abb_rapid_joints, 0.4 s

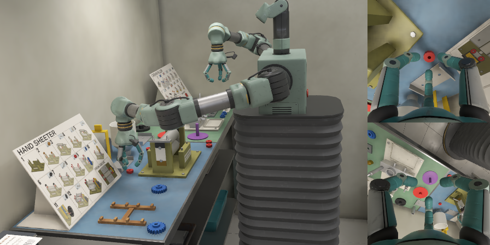R joints 115 73 -89 125 -119 134 94, 344 -361 268, 0 1 -100, 0 100 1, 49, tips 0 -33 133, 28 16 133, -28 16 133. L joints 78 23 -80 61 -137 107 78, 626 186 42, 0 0 -100, 25 97 0, 42, tips 0 29 147, 25 -15 147, -25 -14 146. Torso joints 388. Base. Camera -42 1666 669, 26 -92 -28, -96 -26 -7
T_ROB_R: MoveAbsJ [115.0,73.5,-88.9,124.6,-119.4,134.0,94.5], vmax, fine, tool0;
T_ROB_R: g_MoveTo 48.8;
T_ROB_R: Set_thumb [0.0,-33.0,133.0];
T_ROB_R: Set_index [27.8,16.3,133.0];
T_ROB_R: Set_middle [-27.7,16.3,133.0];
T_ROB_L: MoveAbsJ [77.7,22.9,-80.1,60.7,-136.5,107.3,78.3], vmax, fine, tool0;
T_ROB_L: g_MoveTo 41.9;
T_ROB_L: Set_thumb [0.0,29.0,146.9];
T_ROB_L: Set_index [24.9,-14.6,146.7];
T_ROB_L: Set_middle [-25.1,-14.3,146.5];
Set_torso [387.6];
Set_base [0.0,0.0,0.0];

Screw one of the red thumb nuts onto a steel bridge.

T_ROB_R: MoveAbsJ [114.8,73.1,-88.6,124.8,-119.1,133.9,95.2], vmax, fine, tool0;
T_ROB_R: g_MoveTo 48.5;
T_ROB_R: Set_thumb [0.0,-33.3,133.0];
T_ROB_R: Set_index [28.0,16.3,133.0];
T_ROB_R: Set_middle [-27.9,16.3,133.0];
T_ROB_L: MoveAbsJ [77.7,23.2,-80.1,60.8,-136.4,107.2,78.1], vmax, fine, tool0;
T_ROB_L: Set_index [24.7,-14.7,146.6];
T_ROB_L: Set_middle [-25.5,-14.4,146.6];
Set_base [-0.1,-0.2,0.0];
